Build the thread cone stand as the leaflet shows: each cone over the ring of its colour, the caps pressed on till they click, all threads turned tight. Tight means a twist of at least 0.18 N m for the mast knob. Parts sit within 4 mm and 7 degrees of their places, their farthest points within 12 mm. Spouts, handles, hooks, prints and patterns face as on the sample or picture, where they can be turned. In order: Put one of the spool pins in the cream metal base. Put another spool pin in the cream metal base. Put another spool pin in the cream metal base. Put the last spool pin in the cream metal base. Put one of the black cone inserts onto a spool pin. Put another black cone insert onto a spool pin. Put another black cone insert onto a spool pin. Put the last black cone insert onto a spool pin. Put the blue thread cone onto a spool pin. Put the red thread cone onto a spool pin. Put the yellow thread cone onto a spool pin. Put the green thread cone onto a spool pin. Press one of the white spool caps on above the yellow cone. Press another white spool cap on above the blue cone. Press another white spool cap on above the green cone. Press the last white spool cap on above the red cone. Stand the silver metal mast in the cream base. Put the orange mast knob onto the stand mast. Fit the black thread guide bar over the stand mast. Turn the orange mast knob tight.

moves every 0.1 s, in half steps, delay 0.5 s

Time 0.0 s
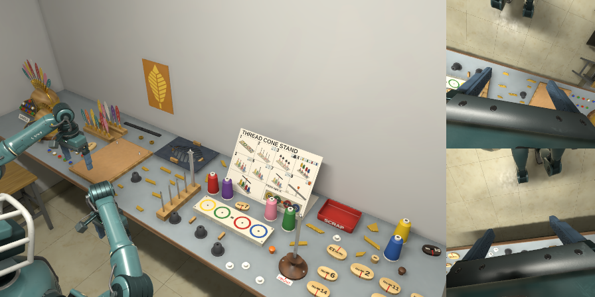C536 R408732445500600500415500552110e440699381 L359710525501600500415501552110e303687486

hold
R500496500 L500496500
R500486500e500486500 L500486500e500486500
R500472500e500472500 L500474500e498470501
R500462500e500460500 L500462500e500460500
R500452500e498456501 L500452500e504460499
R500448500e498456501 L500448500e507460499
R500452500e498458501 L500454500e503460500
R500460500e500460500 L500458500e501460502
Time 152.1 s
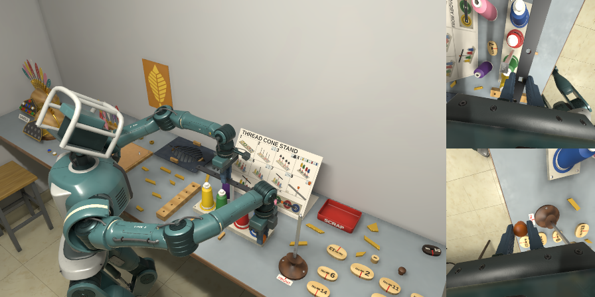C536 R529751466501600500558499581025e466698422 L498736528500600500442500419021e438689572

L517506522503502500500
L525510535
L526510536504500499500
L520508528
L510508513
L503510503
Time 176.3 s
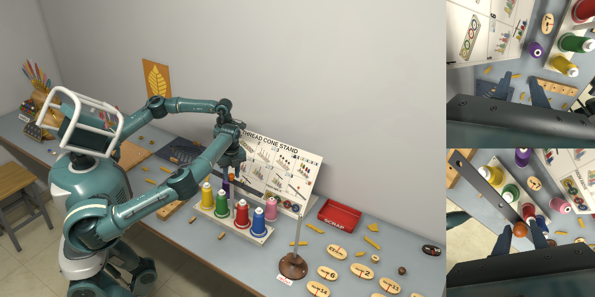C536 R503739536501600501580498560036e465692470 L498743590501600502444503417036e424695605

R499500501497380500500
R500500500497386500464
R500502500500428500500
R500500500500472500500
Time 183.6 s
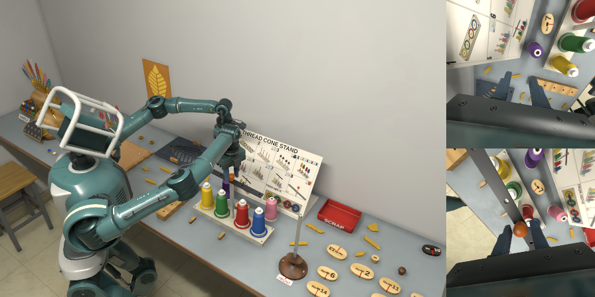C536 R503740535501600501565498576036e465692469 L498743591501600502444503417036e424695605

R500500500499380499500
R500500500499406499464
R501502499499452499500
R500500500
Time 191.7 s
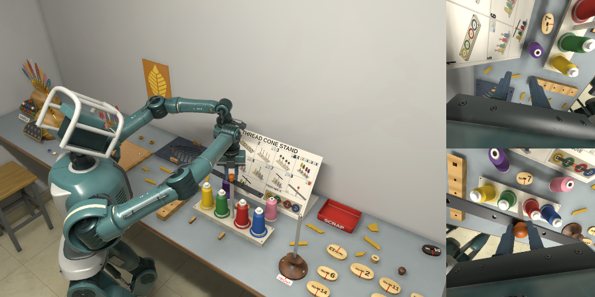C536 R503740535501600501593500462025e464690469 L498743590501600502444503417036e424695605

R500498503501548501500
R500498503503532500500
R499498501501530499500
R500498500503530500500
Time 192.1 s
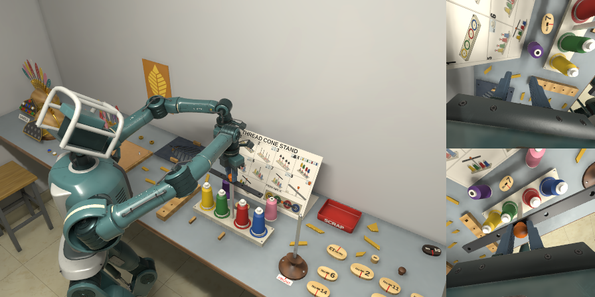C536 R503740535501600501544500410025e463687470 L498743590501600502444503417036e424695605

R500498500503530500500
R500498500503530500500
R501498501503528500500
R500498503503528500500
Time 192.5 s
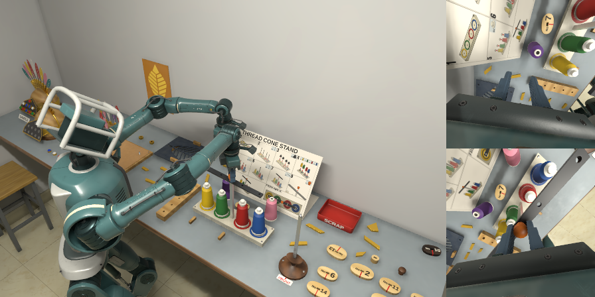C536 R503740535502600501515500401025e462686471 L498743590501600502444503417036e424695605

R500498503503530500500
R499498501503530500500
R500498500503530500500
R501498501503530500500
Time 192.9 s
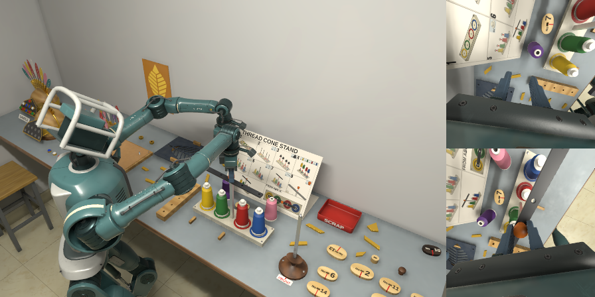C536 R503740535501600501493501400025e462686471 L498743590501600502444503417036e424695605

R501498501503530500500
R501498501503530500500
R500498500501530499500
R500498500501522499500
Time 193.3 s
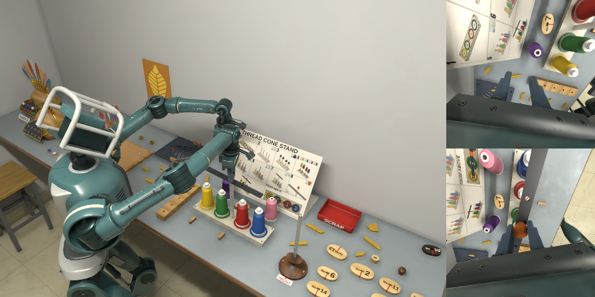C536 R502740535501600501471501404025e462685471 L498743590501600502444503417036e424695605

R499498501501514499500
R500498500501512501500
R500500500500496500500
hold
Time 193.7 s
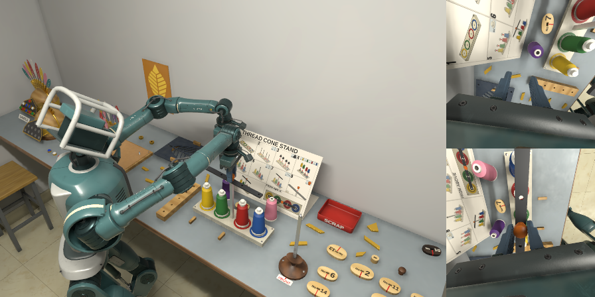C536 R503740535501600501451501413025e461685471 L498743591501600502444503417036e424695605

hold
hold
hold
R500500500500496500500
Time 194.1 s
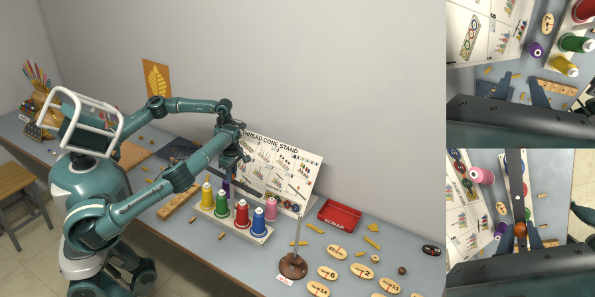C536 R502740536501600501447501415025e461685471 L498743591501600502444503417036e424695605

R499500501500492500500
hold
R499500501500496500500
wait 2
R500500500500500500510
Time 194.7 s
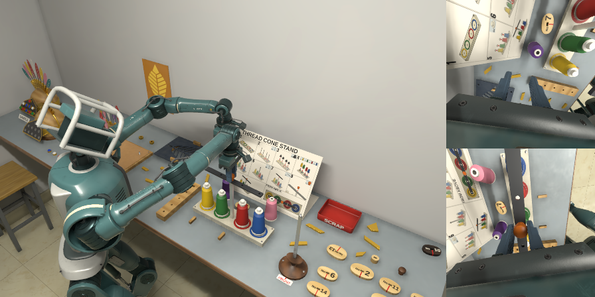C536 R502740536501600501450502413025e461685471 L498743591501600502444503417036e424695605

R500500500500500500506
R500500500500500500505
hold
hold
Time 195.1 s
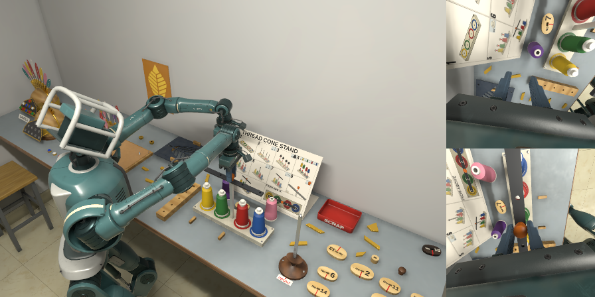C536 R502740536501600501452501412025e461685471 L498743590501600502444503417036e424695605

hold
R500496500500500500504
R500478500
R500460500500500500520
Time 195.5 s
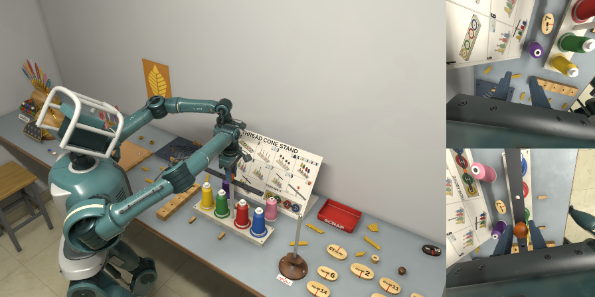C536 R502740536501600501452501412036e461685471 L498743591501600502444503417036e424695605

R504458493
R510464481
R523468456
R537468430
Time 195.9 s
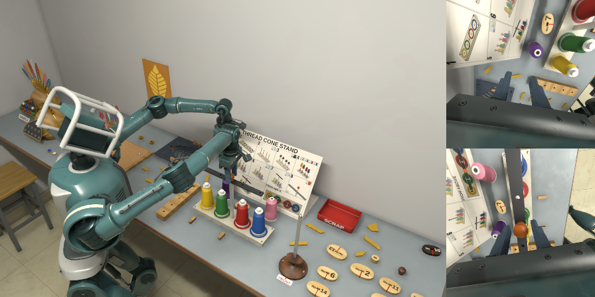C536 R502739536501600501452501412040e461684471 L498743590501600502444503417036e424695605

R547470409
R549470397
R549472395
R548476402
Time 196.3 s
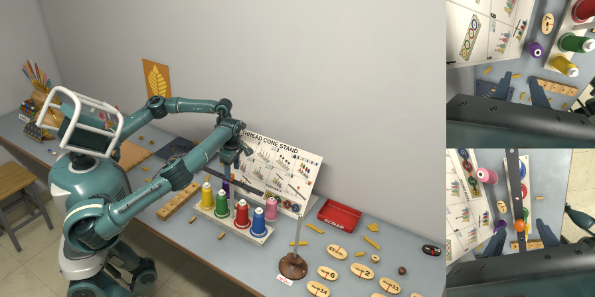C536 R505730531501600501452501412060e460682469 L498743591501600502444503417036e424695605

R538482423
R527486449
R514492474
hold
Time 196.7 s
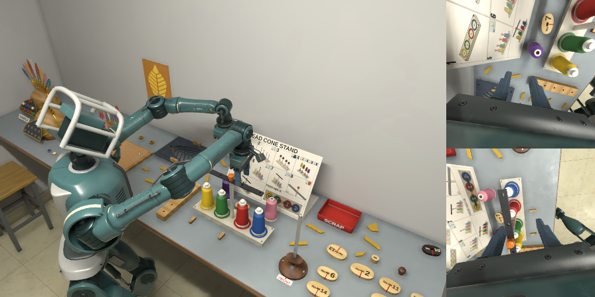C536 R515724511502600501452502412060e463680456 L498743590501600502444503417036e424695605

hold
hold
hold
hold
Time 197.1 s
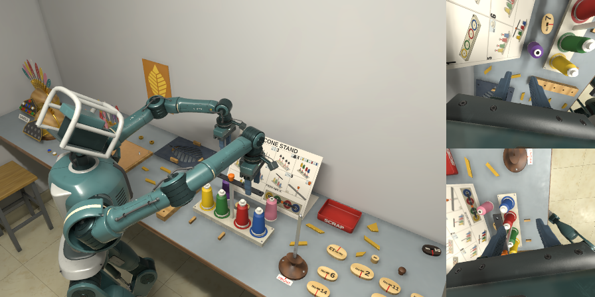C536 R522721499502600501452502412060e463680451 L498743590501600502444503417036e424695605

hold
hold
hold
hold
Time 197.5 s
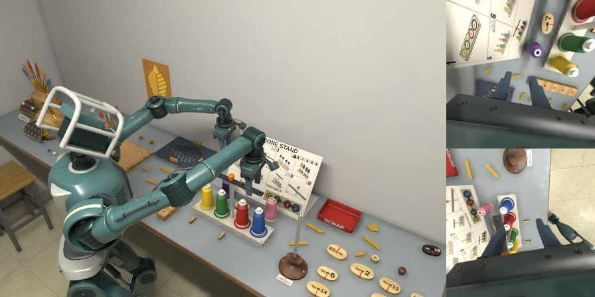C536 R522721498502600501452502412060e463680451 L498743591501600502444503417036e424695605

hold
hold
hold
hold
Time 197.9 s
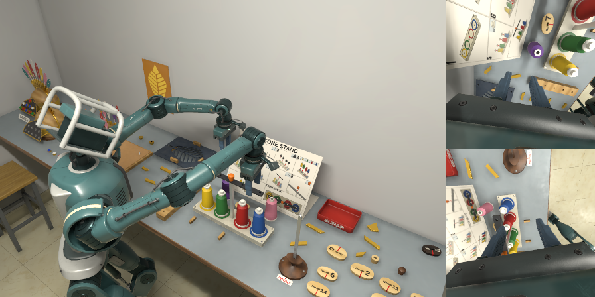C536 R522721499502600501452502412060e463680451 L498743590501600502444503417036e424695605

done
